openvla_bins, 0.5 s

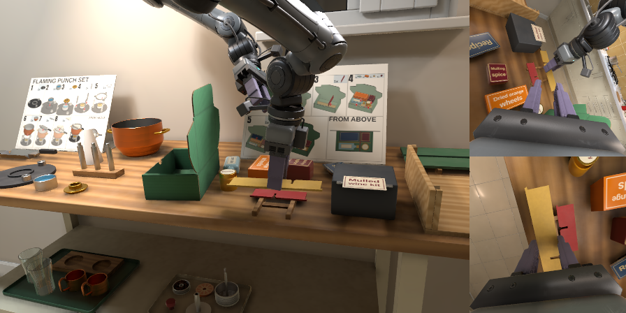R 87 45 710, -6 92 39, 32 -35 88, 39. L 66 -131 846, 21 77 -61, -68 -33 -65, 28. Base. Camera 336, -6 -95 -30

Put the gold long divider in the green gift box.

139 74 147 196 165 73 93 128 128 128 128 128 128 75 128 128 128
